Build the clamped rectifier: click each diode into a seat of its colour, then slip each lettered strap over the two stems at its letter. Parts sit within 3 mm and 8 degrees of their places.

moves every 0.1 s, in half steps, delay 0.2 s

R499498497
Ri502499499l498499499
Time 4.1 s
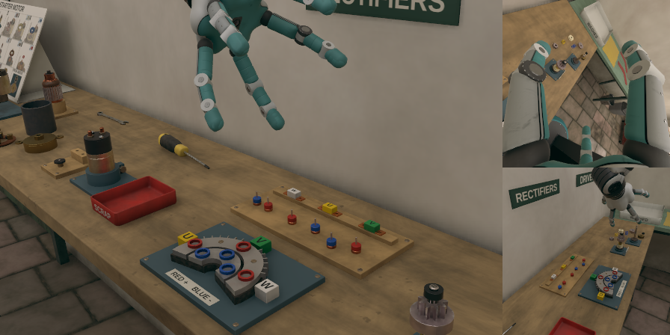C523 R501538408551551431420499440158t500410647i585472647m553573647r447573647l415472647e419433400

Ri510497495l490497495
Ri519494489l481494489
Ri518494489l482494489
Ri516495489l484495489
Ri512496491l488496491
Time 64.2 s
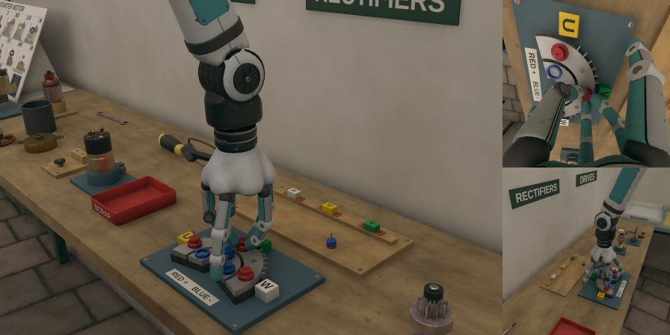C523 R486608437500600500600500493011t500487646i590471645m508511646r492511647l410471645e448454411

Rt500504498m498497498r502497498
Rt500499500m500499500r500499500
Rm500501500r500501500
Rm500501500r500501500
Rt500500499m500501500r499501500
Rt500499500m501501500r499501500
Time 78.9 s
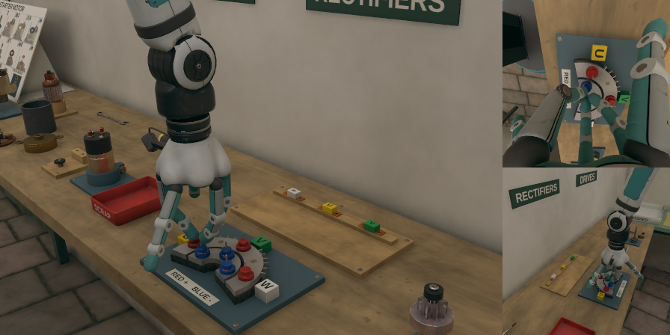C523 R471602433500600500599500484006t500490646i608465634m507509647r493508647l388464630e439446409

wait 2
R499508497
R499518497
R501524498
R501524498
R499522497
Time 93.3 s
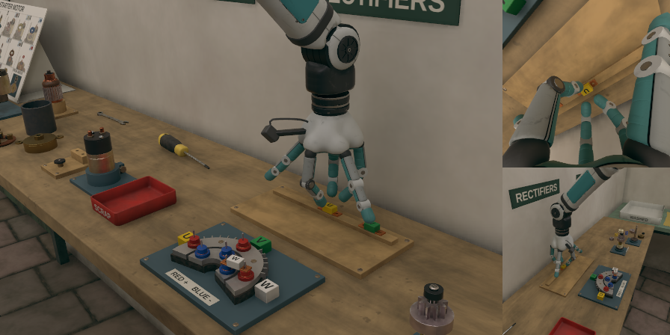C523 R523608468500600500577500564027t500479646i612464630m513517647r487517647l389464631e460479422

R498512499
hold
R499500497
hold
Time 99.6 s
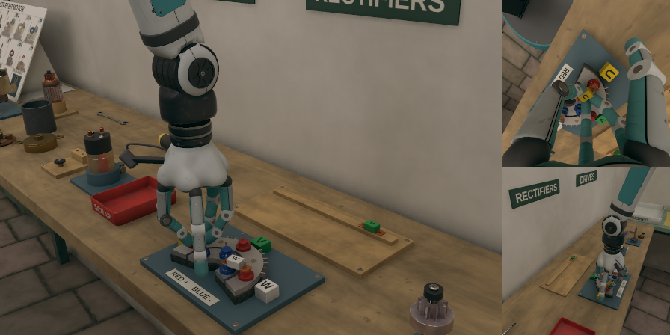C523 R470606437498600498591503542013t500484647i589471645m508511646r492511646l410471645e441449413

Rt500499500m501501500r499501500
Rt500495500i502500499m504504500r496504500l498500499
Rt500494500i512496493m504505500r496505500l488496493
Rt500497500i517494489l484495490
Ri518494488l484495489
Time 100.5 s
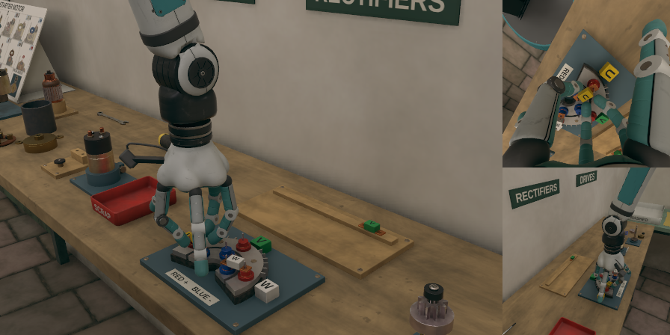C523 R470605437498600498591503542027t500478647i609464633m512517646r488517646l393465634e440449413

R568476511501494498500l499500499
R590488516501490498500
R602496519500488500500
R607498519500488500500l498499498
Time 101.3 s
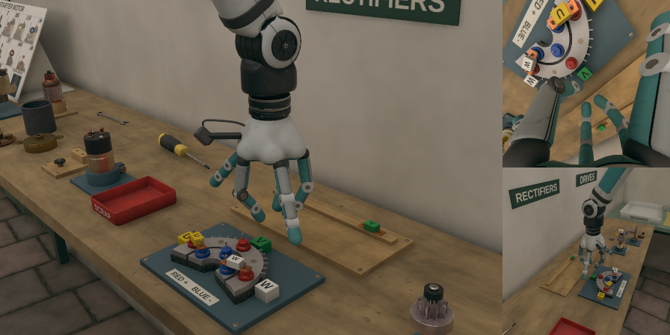C523 R501599443498600498585502552027t500478647i613463629m512517647r487517646l388463630e450456411

R602500519503488499500
R600504518501490498500
R584512515501492498500
R559522511501494498500
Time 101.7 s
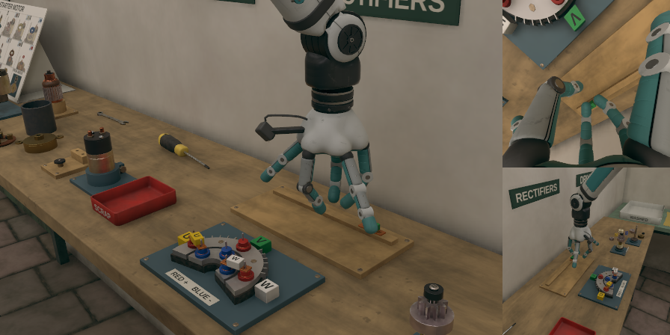C523 R523600448499600500579501561027t500478647i613463629m512517647r487517646l387463629e459467411

R533522505
R513516502
R501508498
hold
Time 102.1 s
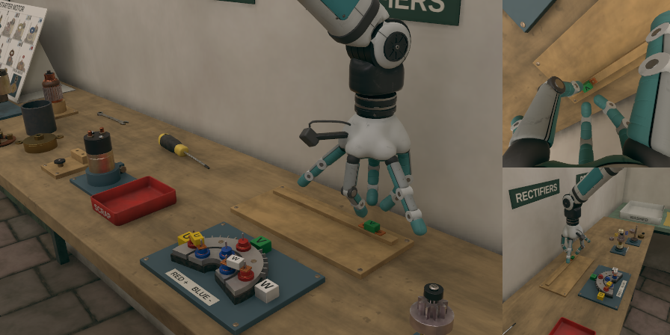C523 R537604450499600499576501564027t500478647i613463629m512517647r487517646l387463629e466480412

hold
hold
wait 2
R500508500
R499520502
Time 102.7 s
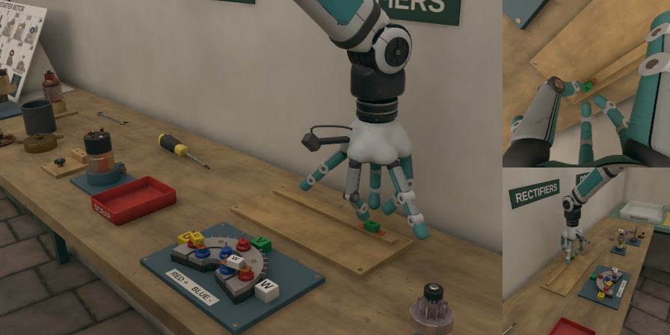C523 R538605450500600500577500564027t500478647i613463629m512517647r487517646l387463629e466480413

R497526501
R498522499
R499516497
R499512497
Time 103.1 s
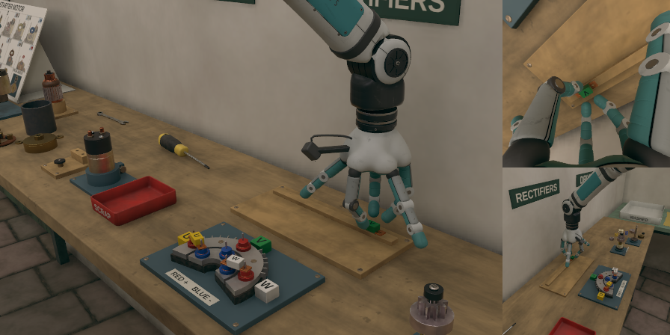C523 R538610451500600500577501564027t500478647i613463629m512517647r487517646l387463629e467483413

hold
hold
hold
Rt500504500m498497500r502498500
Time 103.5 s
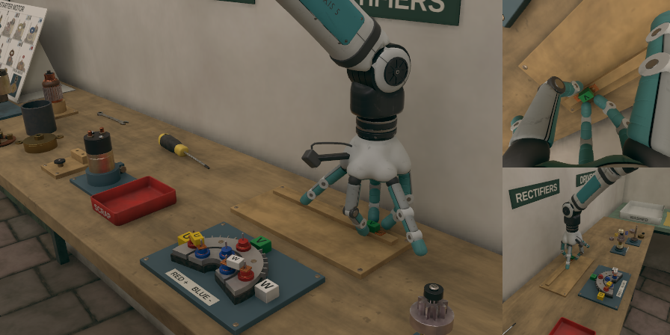C523 R538612451500600500577501564027t500478647i613463629m512517647r487517646l387463629e468485414

Rt500506500m497496500r503496500
Rm497496500
Rt500506500m497496500r503496500
Rt500506500m497496500r503496500
Rt500501500m497495500r503496500
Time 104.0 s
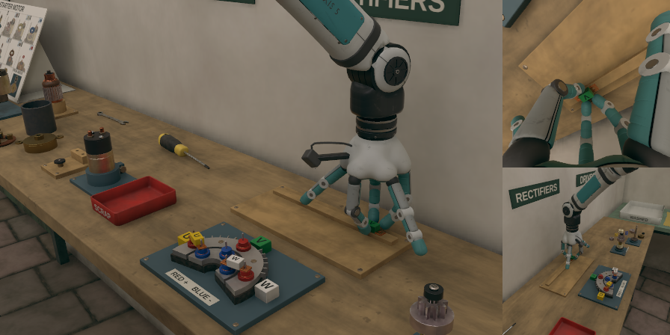C523 R538612451500600500577500564019t500483647i613463629m510514647r490515646l387463629e468485414

Rt500503497i499500501m499497498r501498498l501500501
Rt500507495i496501504m497495496r502495496l503501502
Rt500511494i494502505m496494495r503494496l506502506
Ri494502505l506502505
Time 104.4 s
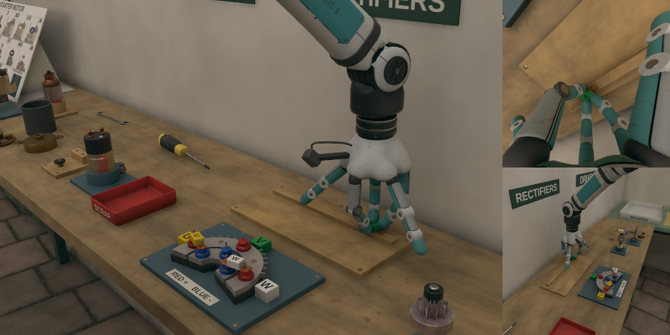C523 R538612451500600500577500564015t500484648i613463629m508512648r492513647l387463629e468485414

R498492499i494502505m497494496l506502505
R498482499i494502505m498493496l506502505
R493466496500504500500i494502505l506502505
R482452491500514500500i494502504l506502504
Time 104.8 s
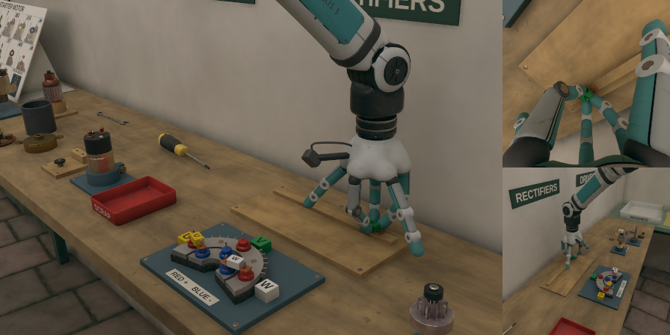C523 R538612451500600500577500564013t500486647i607465634m507513646r492513646l393465634e467485414

R468452489500524500500t500509495l505502504
R458462486500532500500
R454474484500536500500i496502502r502494496l504501502
R456482485500536500500i495502503l501500500
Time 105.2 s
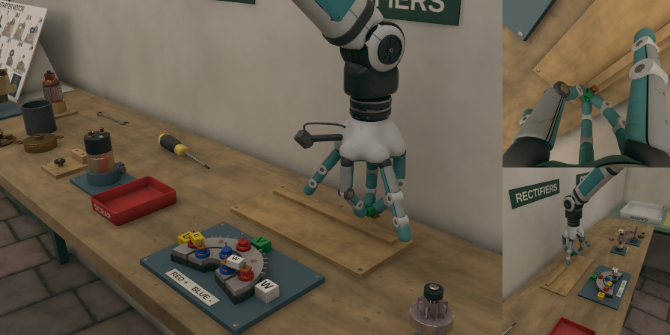C523 R534603450500600500583500556013t500486647i599468640m508512646r492513646l400467640e464476412

R458488486500536500500i494502503m498493497
R459492484500538500500i495502503r501494497l502501501
R459494484499538502500i496501502l505502503
R459498484499536502500i496501502
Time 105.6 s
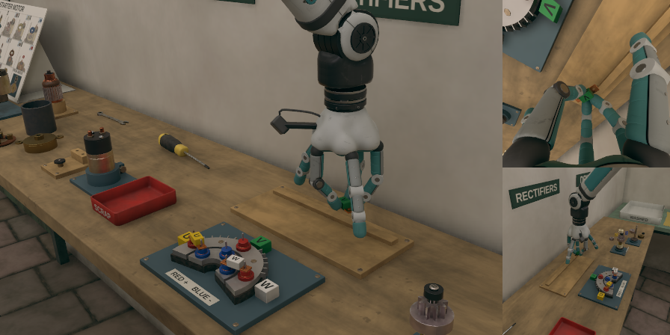C523 R526599447500600500593500536013t500486647i595469642m508512646r492512645l403468642e459467411

R461498485502536501500
R461498485502536501500
R461498485500536500500
R461498488500536500500m499492496l501500500
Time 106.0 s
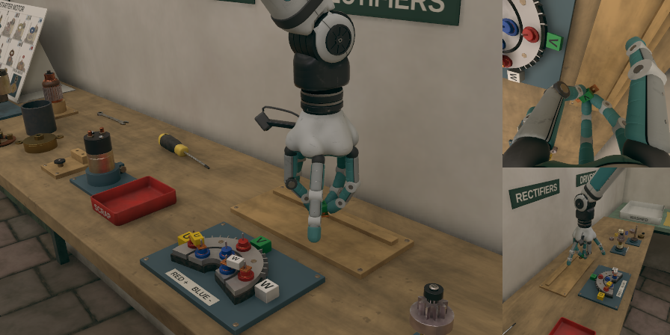C523 R516599444500600500600500505013t500486647i590471645m508512646r492512645l407470644e456461410

R460498487500536500500
R461498485500536500500
R461498485499536502500l502501501
R460498487500536500500
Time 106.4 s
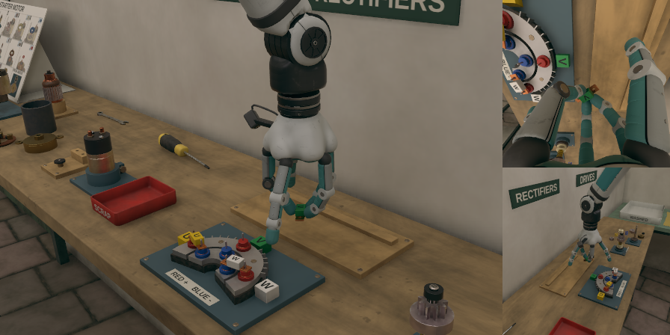C523 R509599442500600500598500481013t500486647i589471645m508512646r492512645l408470644e452457409

R458500486500536500500
R457498483500536500500
R453498481500536500500r500493498l501500500
R451500482500536500500
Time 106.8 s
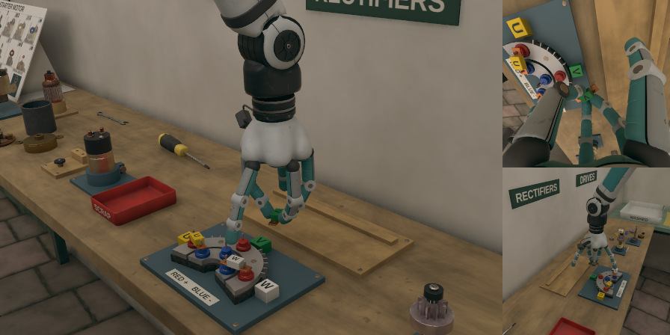C523 R499599439500600500587500452013t500486647i589471645m508512646r492512645l410471645e448453408

R448502483502534501500
R451502482502530501500
R462504486500520500500
R482506491
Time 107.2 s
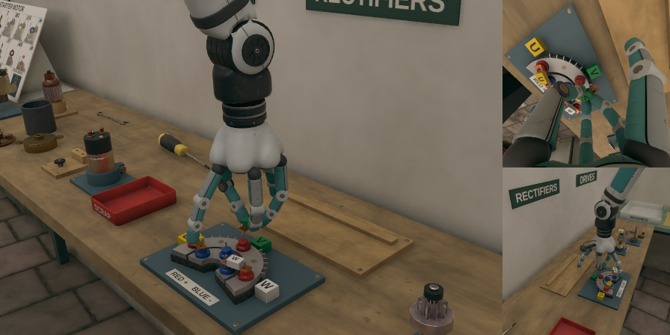C523 R488599435500600500571500430013t500486647i589471645m508512646r491512646l411471645e444449407

R496506496499502502500
hold
hold
hold
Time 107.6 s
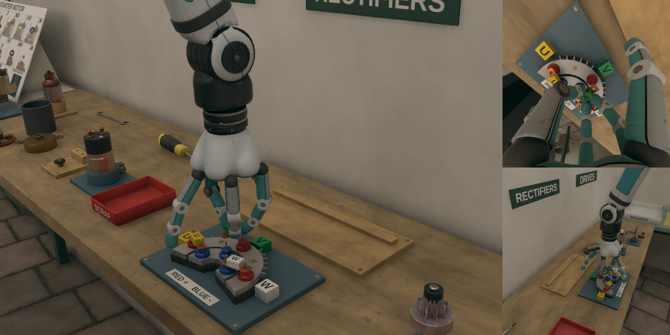C523 R484600434500600500565500424013t500486647i589471645m508512646r491512646l411471645e443448407

hold
Rm500492497
hold
hold
R498502499504500502500
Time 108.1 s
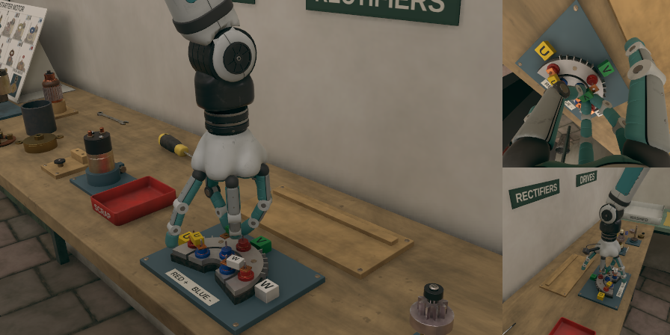C523 R484600434499600500565500424013t500486647i589471645m508512646r491512646l411471645e443448407

R498506499504502504500
R499508497
R500508496
R499510497
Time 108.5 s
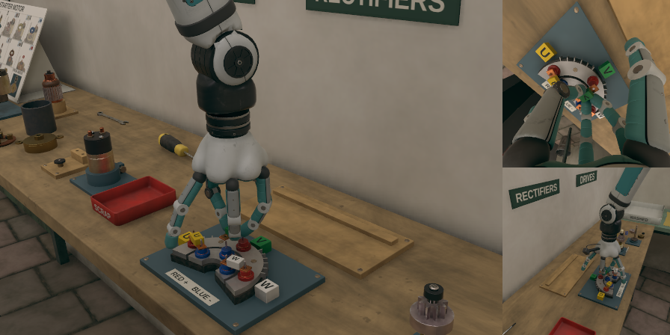C523 R483602434497600501564503423013t500486647i589471645m508512646r491512646l411471645e444449407

R499510497
R499510497
R501510498
R500508500
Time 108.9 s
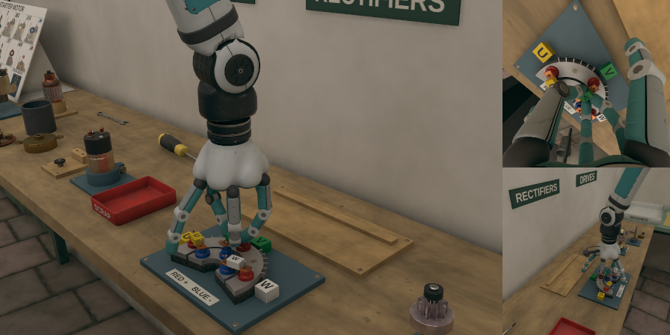C523 R483604434497600501564503423013t500486647i589471645m508512646r491512646l411471645e446450408

R498506499
hold
hold
hold
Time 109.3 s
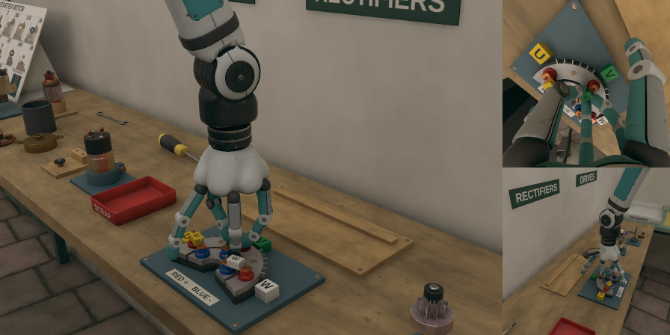C523 R483606434497600501564503423013t500486647i589471645m508512646r492512646l411471645e447452408

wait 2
Rt500505498m500496499r500497499
Rt500501500m500499500r500499500
Rt500499500m500501500r500501500
Rm501501500r499501500
Rt500499499
Rm502501500r498501500
Rt500495500i502500499m504504500r496504500l498500499
Rt500493500i512496493m504505500r495505500l488496494
Rt500494500i516495490r497504500l487496492
